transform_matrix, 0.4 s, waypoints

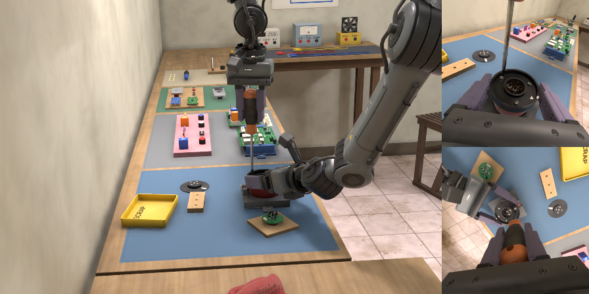R 373 23 208, 0 -2 -100, 95 -31 1, 33. L 342 30 59, 42 -85 -32, -89 -45 0, 81. Base. Camera 506 1176 544, -5 -94 -33, -100 7 -4
right matrix: 0.306 0.952 0.003 0.373 0.952 -0.306 -0.017 0.023 -0.015 0.008 -1.000 0.208; gripper: 0.033
left matrix: 0.145 -0.894 0.424 0.342 -0.281 -0.448 -0.849 0.030 0.949 0.004 -0.316 0.059; gripper: 0.081
base: 0.000 0.000 0.000

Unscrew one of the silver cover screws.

right matrix: 0.956 0.292 -0.013 0.374 0.291 -0.957 -0.014 0.023 -0.017 0.010 -1.000 0.208; gripper: 0.020
left matrix: 0.145 -0.895 0.422 0.342 -0.283 -0.447 -0.849 0.030 0.948 0.004 -0.318 0.059; gripper: 0.072
